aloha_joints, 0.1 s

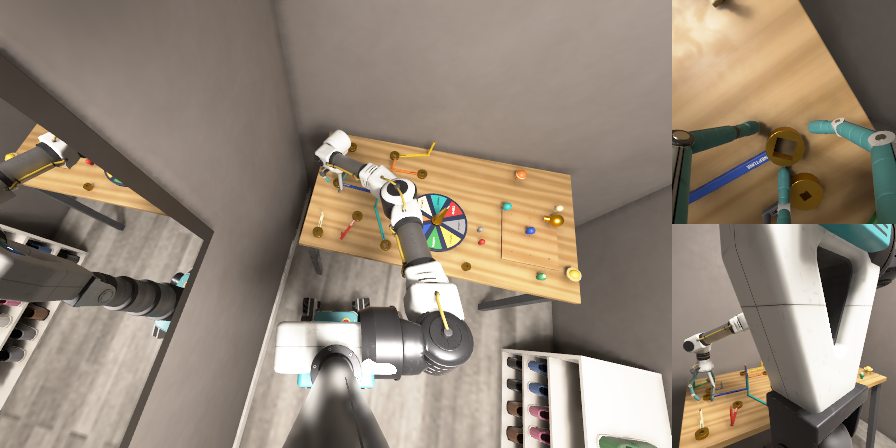R joints 75 1 -106 46 90 -67 34, 688 -2 772, 0 0 -100, 97 23 0, 66, tips 0 -40 199, 34 20 199, -34 20 199. Torso joints 428. Base. Camera 41 -3 1927, 36 1 -93, 1 -100 0
[1.302, 0.013, -1.859, 0.800, 1.564, -1.170, 0.598, 0.38, 0.000, -0.040, 0.199, 0.034, 0.020, 0.199, -0.034, 0.020, 0.199, 0.428, 0.000, 0.000, 0.000]

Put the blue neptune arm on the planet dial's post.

[1.301, 0.012, -1.859, 0.797, 1.564, -1.170, 0.596, 0.34, 0.000, -0.035, 0.199, 0.031, 0.018, 0.199, -0.030, 0.017, 0.199, 0.428, 0.000, 0.000, 0.000]
